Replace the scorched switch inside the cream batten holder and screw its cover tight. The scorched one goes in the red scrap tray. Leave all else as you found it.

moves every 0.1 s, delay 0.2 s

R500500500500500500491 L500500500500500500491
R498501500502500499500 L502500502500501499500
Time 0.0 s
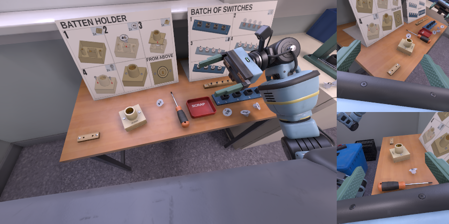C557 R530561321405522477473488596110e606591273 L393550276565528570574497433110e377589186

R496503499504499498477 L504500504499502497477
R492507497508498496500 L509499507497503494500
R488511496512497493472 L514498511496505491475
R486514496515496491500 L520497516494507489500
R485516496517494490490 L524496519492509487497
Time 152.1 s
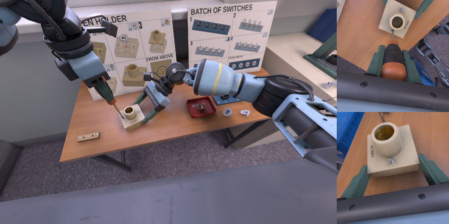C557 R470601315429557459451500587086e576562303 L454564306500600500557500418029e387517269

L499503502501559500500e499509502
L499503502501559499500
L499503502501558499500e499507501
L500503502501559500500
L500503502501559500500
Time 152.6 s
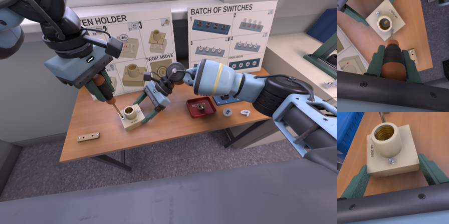C557 R470601315429557459451500587086e577562303 L454565306500600499444500417029e387522270

L500503501501558500500e500507502
L500503501501558499500
L501502501501557500500
L501499501501540500500
L500495501501515500500
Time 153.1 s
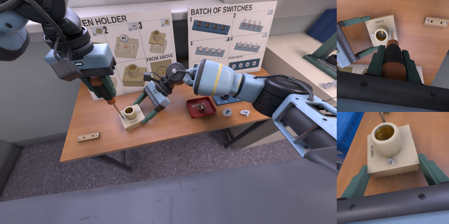C557 R470602315429557459451500587086e577563303 L454565307500600499401501510029e387526272

L500493500501484500500e499491498
L500496500500458500500e500490497
L500499499500446500500e499491497
L499501499499442500500
L499499499500442500500
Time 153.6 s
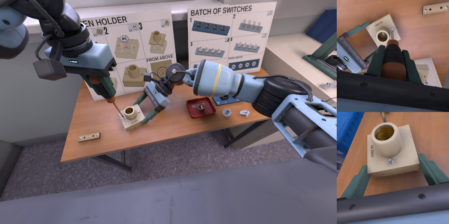C557 R470602315429557459450500587086e576563303 L454564307500600500400500494029e387523271

L500500499499443500500e499492497
L500499499500443500500
L500499499500442500500
L500500499500442500500e500491497
L501500499499442500500
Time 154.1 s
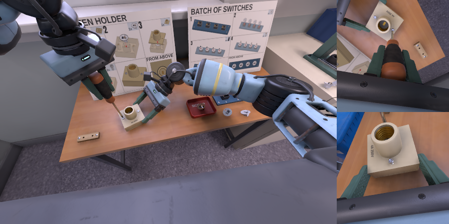C557 R470601315429558459450500587086e577562302 L454563306500600500459500409029e387519270

L501499499500442500500
L501500500500442500500e500491497
L501500500500444500500
L501500500500446500500
L501500500500446500500
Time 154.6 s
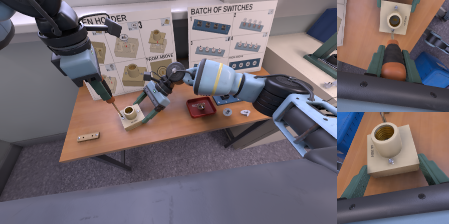C557 R470601315429558459450500587086e577562302 L454563306500600500562500421029e387514268

L501500500499444500500
L501500500499442500500
L501499501500442500500
L501500501500442500500
L500500501499442500500e503488497
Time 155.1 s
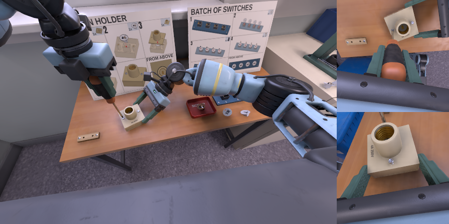C557 R470601315429557459450500587086e577562302 L455563306500600500599500514029e388511268

L500500501499442500500
L500499501500442501500
L500500500500457501500
L500499500500481500500
hold
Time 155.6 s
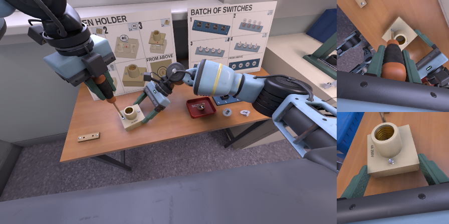C557 R470602315429557459450500587086e576562302 L455563307500600500536500593029e389506266

hold
L500505500500500500500
L500509500500504500500
L500507499500524500500
L500504499500546500500e498508502
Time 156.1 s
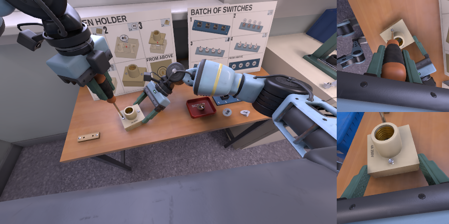C557 R470602315429557459451500587086e576562303 L455565307500600500528500596029e389507267

L499504499500556500500e498508502
L499504499500558500500e496511502
L499504499500558500500e496513503
L499504500500558500500e498510503
L499504500501559500500
